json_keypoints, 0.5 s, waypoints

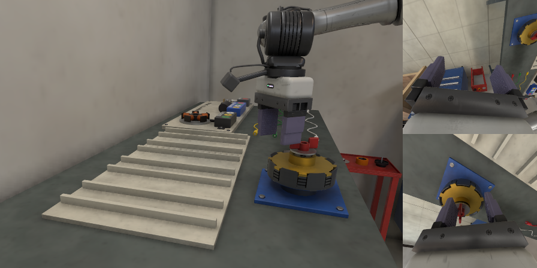R 518 -407 112, 0 1 -100, -45 -89 0, 56. L 446 -51 342, 0 0 -100, 0 -100 0, 94. Base. Camera 1004 -195 249, -75 -61 -27, -64 77 2
{"right": {"points": [517.7, -407.6, 232.1, 534.6, -372.9, 112.2, 500.6, -441.1, 111.9]}, "left": {"points": [446.4, -50.7, 461.5, 446.5, -107.7, 341.5, 446.3, 6.3, 341.5]}, "base": [0.0, 0.0, 0.000]}

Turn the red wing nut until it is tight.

{"right": {"points": [475.1, -413.3, 231.7, 483.6, -376.9, 111.6, 466.6, -450.8, 111.9]}, "left": {"points": [446.1, -50.3, 461.5, 446.2, -107.3, 341.5, 446.0, 6.7, 341.5]}}
